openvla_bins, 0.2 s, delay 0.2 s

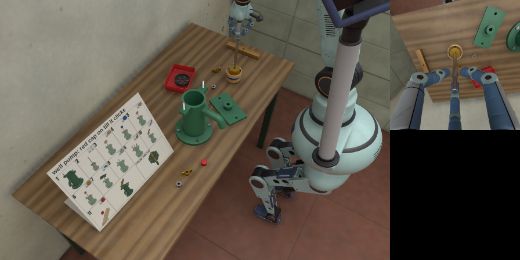R 183 -403 1432, 1 60 80, -96 24 -17, 24, tips 0 -20 146, 18 10 147, -17 10 147. Base. Camera 1897, 0 -60 -80

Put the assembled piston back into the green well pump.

128 128 128 128 128 128 15 128 130 128 126 127 128 130 127 128 128 128 128
